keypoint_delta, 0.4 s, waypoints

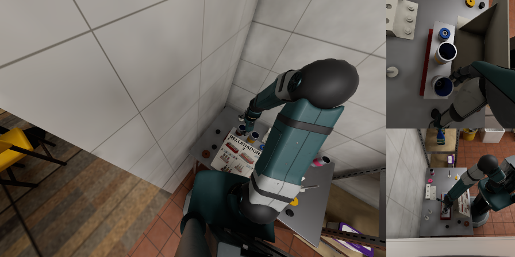R 313 700 443, -18 80 57, 24 60 -76, 89, tips 15 -6 124, 24 102 125, 6 94 125. Base. Camera 931, 0 86 51, 100 0 0

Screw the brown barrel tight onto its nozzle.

R477498493574501508517496507t500500499i498492502m501501501
